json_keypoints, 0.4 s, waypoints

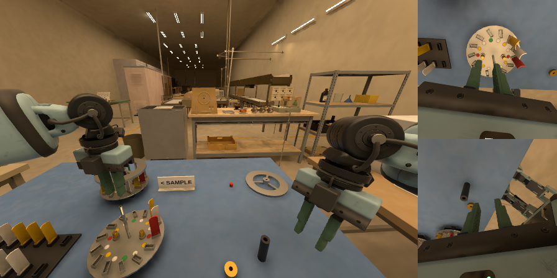R 413 -217 155, -12 24 -96, -87 -49 -1, 28. L 536 229 179, 1 -1 -100, -17 -99 1, 22. Base. Camera 228 -4 433, 94 -4 -35, -5 -100 0
{"right": {"points": [427.8, -246.1, 270.2, 434.3, -205.2, 155.0, 392.1, -228.9, 154.4]}, "left": {"points": [535.6, 229.9, 298.7, 532.7, 208.2, 178.8, 539.9, 249.9, 178.6]}, "base": [0.0, 0.0, 0.000]}

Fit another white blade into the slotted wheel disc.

{"right": {"points": [428.0, -246.0, 270.2, 434.5, -205.1, 155.0, 392.3, -228.8, 154.4]}, "left": {"points": [482.5, 359.2, 264.7, 480.5, 338.0, 144.7, 483.3, 380.2, 144.7]}, "base": [0.1, 0.0, 0.000]}
